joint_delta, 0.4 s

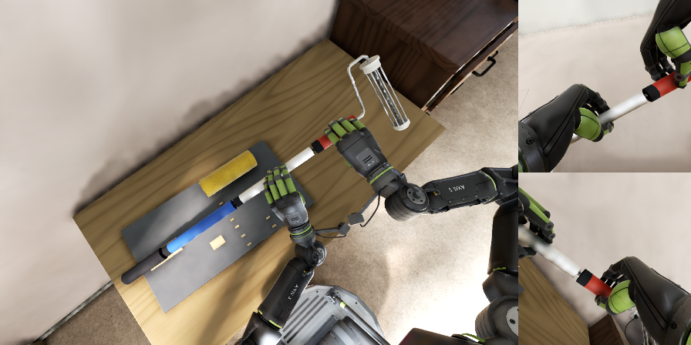R joints 66 70 -63 135 3 -71 57, 524 -297 1072, 73 -35 -59, 67 23 70, 25, tips 15 27 124, 21 67 126, 4 67 125, -13 65 121, -27 62 109. L joints 47 -2 -76 82 -79 -64 124, 552 -159 1015, 90 -44 -4, -18 -28 -94, 18, tips 15 -29 124, 20 -63 125, 4 -62 125, -13 -62 121, -28 -61 109. Torso joints 363. Base. Camera 387 64 1668, 29 -25 -92, -66 -76 0

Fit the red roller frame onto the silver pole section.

R531462507486571442459485t498538483i500474491m501490495r501495499l500500500 L500501500501500500500485t502465484i500518494m501512494r501505498l501501500 B500500500
